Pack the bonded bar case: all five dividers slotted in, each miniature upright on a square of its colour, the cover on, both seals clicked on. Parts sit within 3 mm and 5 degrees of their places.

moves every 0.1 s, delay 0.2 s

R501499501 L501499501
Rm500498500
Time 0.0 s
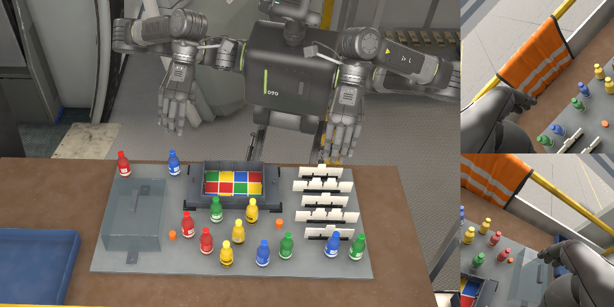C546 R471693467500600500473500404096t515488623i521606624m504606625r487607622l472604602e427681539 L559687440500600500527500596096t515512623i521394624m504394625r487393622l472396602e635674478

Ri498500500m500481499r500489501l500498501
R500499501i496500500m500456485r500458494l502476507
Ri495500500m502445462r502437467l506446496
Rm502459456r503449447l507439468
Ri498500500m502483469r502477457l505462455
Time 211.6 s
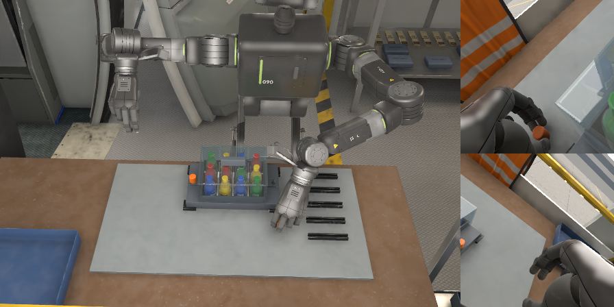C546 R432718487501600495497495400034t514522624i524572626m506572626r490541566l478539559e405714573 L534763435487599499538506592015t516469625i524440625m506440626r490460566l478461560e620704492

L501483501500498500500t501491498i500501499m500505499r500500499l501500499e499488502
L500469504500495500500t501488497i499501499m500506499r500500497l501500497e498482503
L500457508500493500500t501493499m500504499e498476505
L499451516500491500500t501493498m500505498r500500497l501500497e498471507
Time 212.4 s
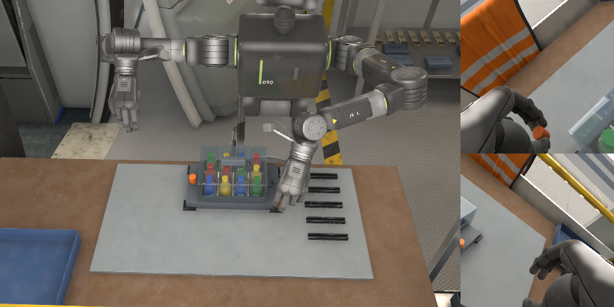C546 R432718487501600495497495400034t514522624i524572626m506572626r490541566l478539559e405713573 L533741442487599497524506597013t516468624i524441625m506440625r490460562l479461555e620688496

L498487549501491500500t500488497l500499498
L498497543501492500500m499507497r500499498l500499498
L499506533500494500500r500499498e492490503
L499522519500495500500l500499499e491498498
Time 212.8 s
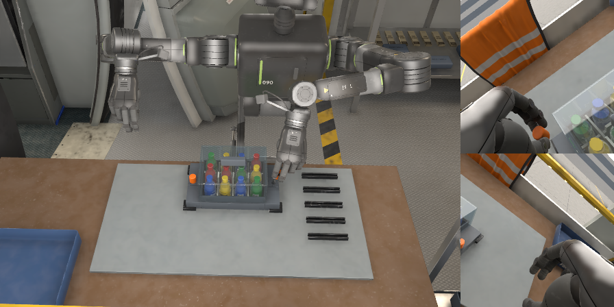C546 R432718487501600495497495400034t514522624i524572626m506572626r490541566l478539559e405714572 L532734460487599496511506599012t516468624i524442625m507440625r490460559l479460553e620681500

L500533509500495500500
L500533504501497500500r500499499l500499499
L501523501
L501512501
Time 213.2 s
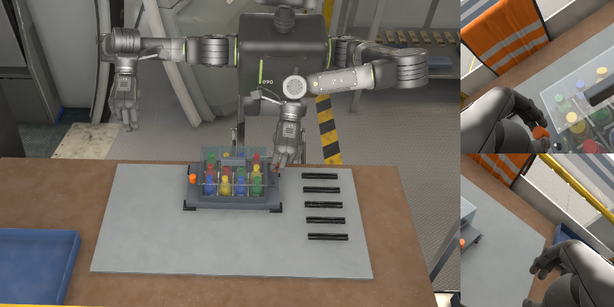C546 R432718487501600495497495400034t514522624i524572626m506572626r490541566l478539559e405713573 L531743467487599494503506600012t516467625i524442625m506440625r490460557l478459552e617682498

Lm500508497r499498499l500499500
hold
hold
hold
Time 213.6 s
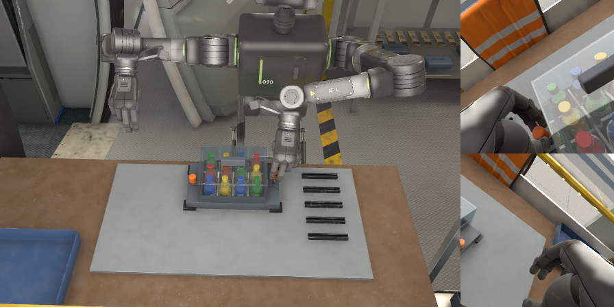C546 R432718487501600495497495400034t514522624i524572626m506572626r490541566l478539559e405713573 L531748467487599495503505600012t516467625i524442625m506440625r490458556l478458551e617684497

L501502500
L501505500
L501507500
L501507501
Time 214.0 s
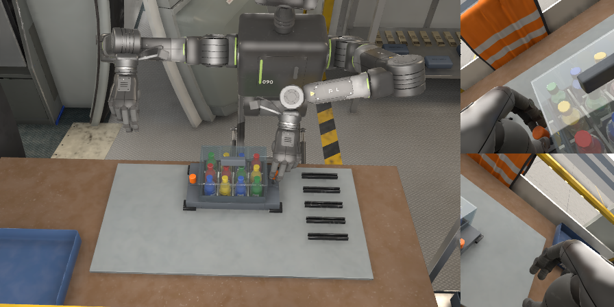C546 R432718487501600495497495400034t514522624i524572626m506572626r490541566l478539559e405713573 L531749467487599495503505600012t516467625i524442625m506440626r490457556l478458551e617685497

L501508501
L501508501
L501508501
L501507501
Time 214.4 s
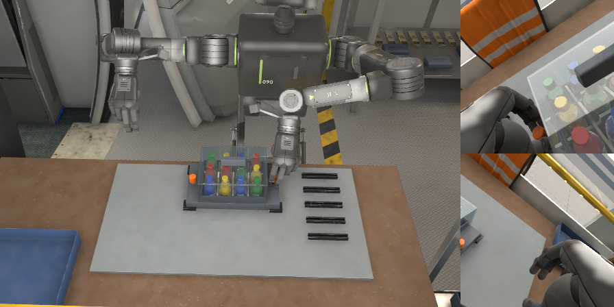C546 R432718487501600495497495400034t514522624i524572626m506572626r490541566l478539559e405713573 L531752467487599495503505600012t516468625i524442625m506440626r490457556l478458551e616687496

hold
hold
hold
L501499500500501500500t499492498i499503499m500506498
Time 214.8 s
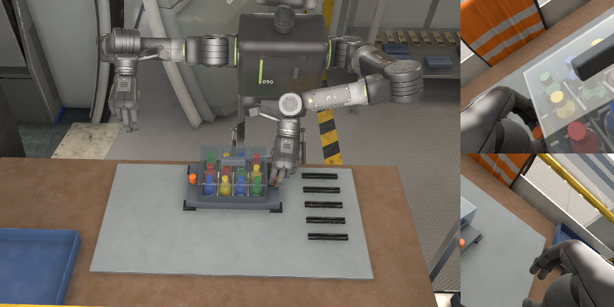C546 R432718487501600495497495400034t514522624i524572626m506572626r490541566l478539559e405713573 L531754467487599495503505600012t516468625i524442625m506440626r490457556l478458551e616688495

Lt500497499i500501499m500502499
L501497500t500501500i500499500m500499500
L501495501500499500500i500498500
L501490501t500501500i500498500m500498500
L501487501t500502500i500497500m500497500
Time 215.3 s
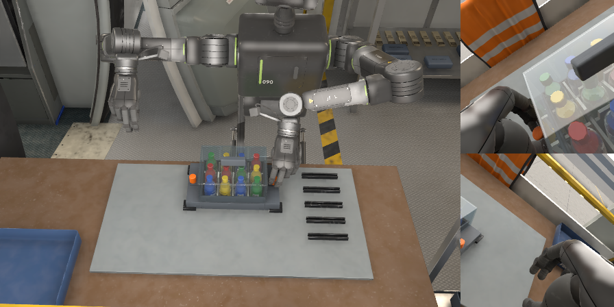C546 R432718487501600495497495400034t514522624i524572626m506572626r490541566l478539559e405713573 L531754467487599495504505600015t516469625i524441625m506439626r490457556l478458551e616688495

L501488501t500505499i500494500m500494499r500501501l500501501e499490504
L502492501r500501502l500500503e498493503
L502496500499500499500t500502500m500497500r500502506l500501504
L502497500r500501504l501502506
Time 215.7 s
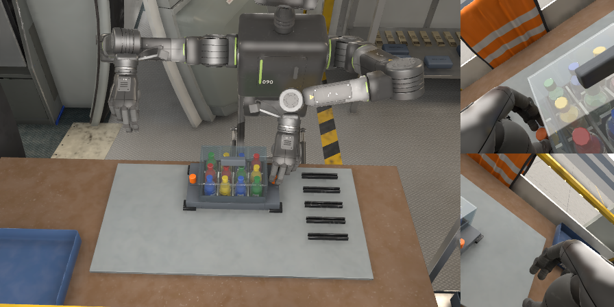C546 R432718487501600495497495400034t514522624i524572626m506572626r490541566l478539559e405714573 L531750467487599495503505600022t516472624i524436625m506435625r490458557l478458552e616685497

L501498501500500500500i500499500r501502504
Lr500502503l501500502
Lr500501503l500500502
Lt500494500i500504500m500505500r500499503l501501502
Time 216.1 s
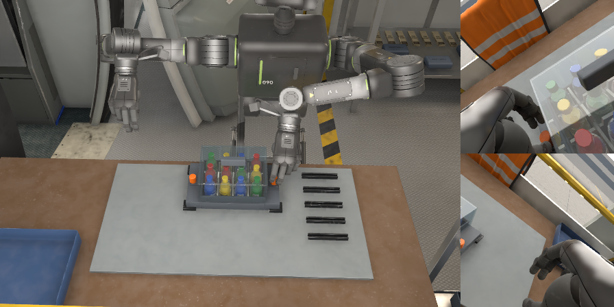C546 R432718487501600495497495400034t514522624i524572626m506572626r490541566l478539559e405714572 L532749467488599495503506600026t515474625i524433625m506433625r490461563l478460558e616685497

hold
Lt499494500i500504500m500506500
Lt499495500i500504500m500506500r500500501
Lt500495500i500504500m500506500
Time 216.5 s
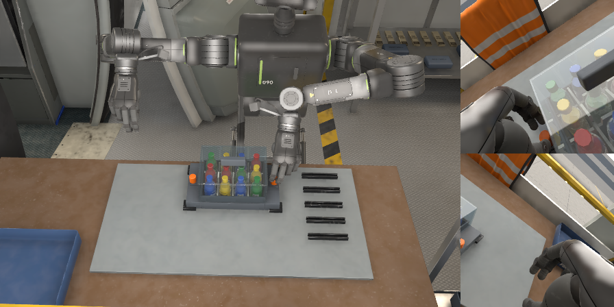C546 R432718487501600495497495400034t514522624i524572626m506572626r490541566l478539559e405714572 L532749467488599495503506600017t516469625i524437625m506437626r490460565l479461560e616685497

Lt500495500i500505500m500506500
Lt500495500i500505500m500506500
Lt500495500i500505500m500506500
Lt500495500i500505500
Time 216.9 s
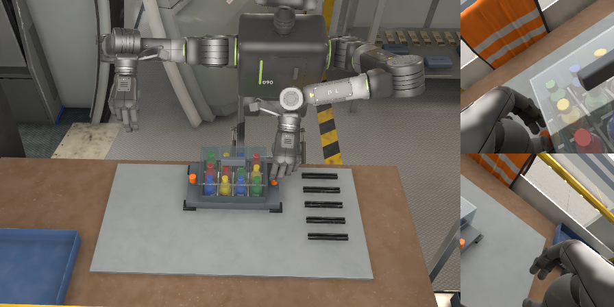C546 R432718487501600495497495400034t514522624i524572626m506572626r490541566l478539559e405714572 L532749467488599495503506600005t515463625i524442625m506444626r490460566l479461560e616685497

Li500505500
L501501501t500496499i500501500m500502499
L501503501t501491496i499503498m499505497r500499498l500499498
L501506501t501486494i498505497m499507496r500500497l500500497
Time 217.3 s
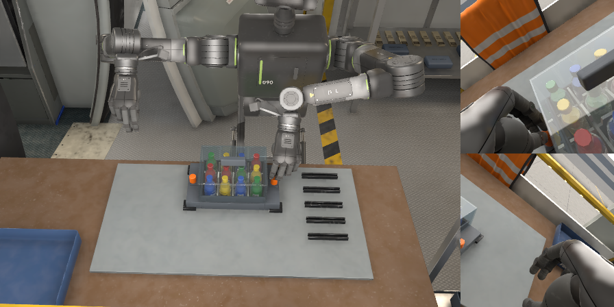C546 R432718487501600495497495400034t514522624i524572626m506572626r490541566l478539559e405714572 L532749467488599495503506600000t515459625i524447626m506448626r490460566l479461560e616685497

L501508501t500493498i499502499m500504498l501500497
L501512502t500496499i500501500m500502500r500500497l501500497
L501517502t500491497i499504499m500504499r500500497
L501520502t501485494i498507497m499507497l500500498
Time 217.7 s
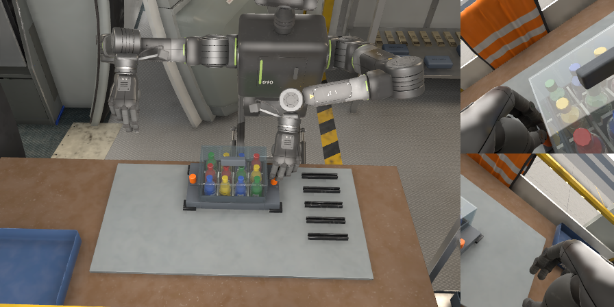C546 R432718487501600495497495400034t514522624i524572626m506572626r490541566l478539559e405714573 L531750466488599494503506600000t516456624i523447625m506450624r491460563l479461557e616686496

L501522501t501484494i498508497r500500497l500500498
L501523501l500500498
Lr499499497l500499498
L502519501l500499498
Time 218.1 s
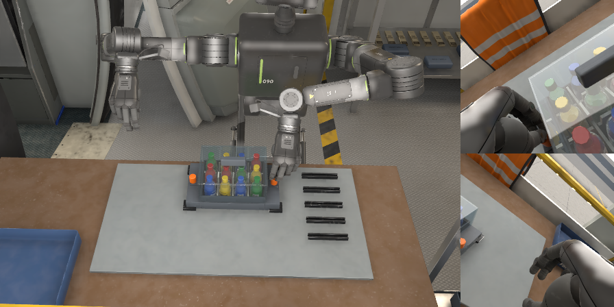C546 R432717488501600495497495400034t514522624i524572626m506572626r490541566l478539559e405714573 L531751467487599493503508600000t515455624i523448625m506450624r491460560l479461554e616686496

L502512501
L502505500
L502498501502500500500r500499499l500499499e500495502
L502495501
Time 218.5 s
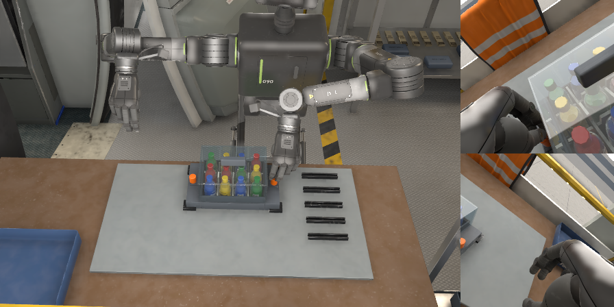C546 R432718488501600495497495400034t514522624i524572626m506572626r490541566l478539559e405714572 L531751467488599494504507600000t516454624i523447625m506450624r490459557l479460552e616686496

Lr500499499l500499499
Lr500498499
L501498501
hold
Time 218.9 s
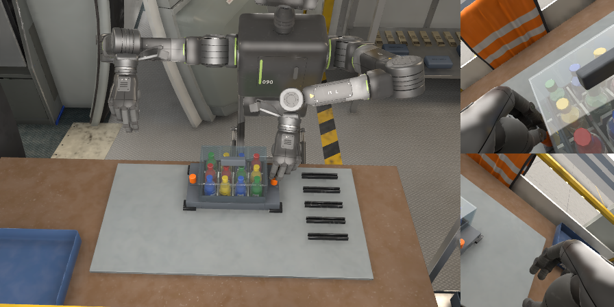C546 R432718487501600495497495400034t514522624i524572626m506572626r490541566l478539559e404713573 L532750467488599495504505600000t515454624i523447625m506450625r490458556l478458551e616685497

hold
Lt501493496i499502498m500501498r500501502l500501501
Lt500508500i501492500m501490500r500501504l501501503
Lt500518501i501486501m501483501r500503507l501502507
Lt499519501i500487501r500502508l500501505
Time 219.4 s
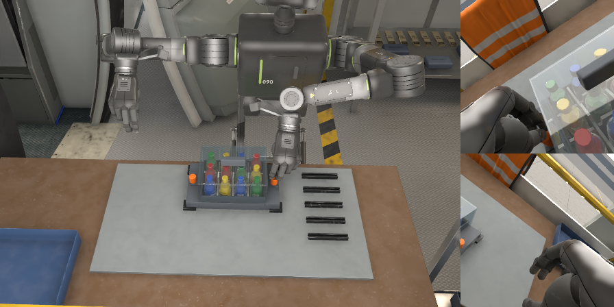C546 R432718487501600495497495400034t514522624i524572626m506572626r490541566l478539559e405713573 L532749467488599495504505600000t516455623i523445625m506447624r490458558l478459552e617685497

Lr500501505
Lm500497500r500500502l500500502
Lt500502500r500500501
Lr500500501
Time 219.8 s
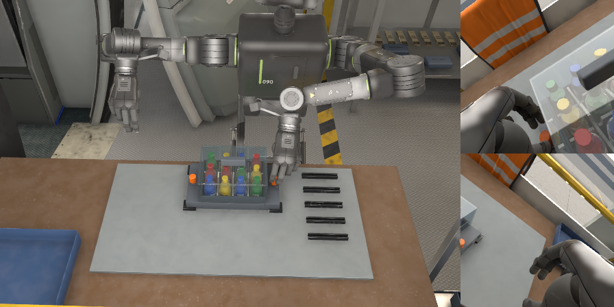C546 R432718487501600495497495400034t514522624i524572626m506572626r490541566l478539559e405713573 L532749467488599495504505600026t515474624i524433626m507433626r490460565l478460557e617685497

Ll501500501
L501500501
L500505501
L500510502
L500513502
L501512501
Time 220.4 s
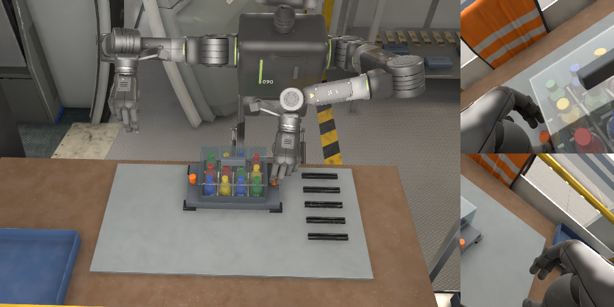C546 R432718487501600495497495400034t514522624i524572626m506572626r490541566l478539559e405713573 L531751467488599495504505600027t515475624i524432626m507432626r490460566l479461559e616686496

L501508501
hold
hold
hold
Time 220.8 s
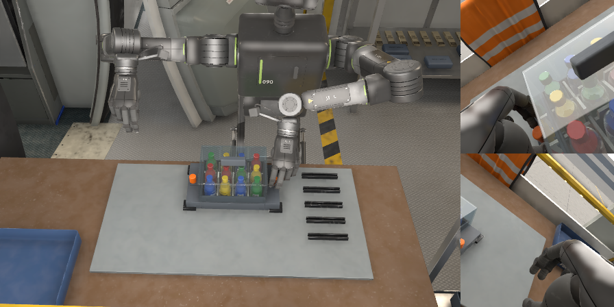C546 R432718487501600495497495400034t514522624i524572626m506572626r490541566l478539559e405713573 L531755467487599495504505600027t515475624i524432626m507432626r490460566l479461559e616688495

Lt500495500i500506500m500506500
hold
Li500506500m500506500
Lt500496500i500506499m500506499
Lt500496500i500506499m500501499
